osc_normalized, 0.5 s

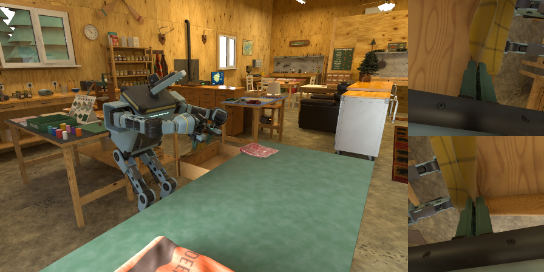R 436 56 836, -32 6 -94, 95 1 -32, 3. L 436 203 835, -31 -34 -89, -95 1 32, 3. Base. Camera 1418 -1097 1374, -59 76 -29, 79 61 -2

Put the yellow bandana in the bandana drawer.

[0.240, 0.000, -0.172, 0.001, -0.046, -0.010, 0.91, 0.241, -0.003, -0.173, -0.007, -0.041, 0.010, 1.00, 0.000, 0.000, 0.000]
